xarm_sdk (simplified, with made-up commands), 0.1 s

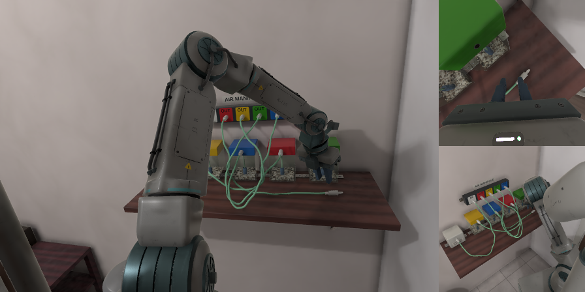R 645 -55 59, 36 -8 -93, -27 -96 -2, 24. Camera -108 -260 459, 73 59 -33, 59 -80 -12
arm.set_servo_cartesian([644.9, -55.5, 58.9, -178.6, -21.6, -15.9])
arm.set_gripper_position(189)

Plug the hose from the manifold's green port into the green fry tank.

arm.set_servo_cartesian([646.6, -61.0, 60.3, -178.8, -21.2, -25.4])
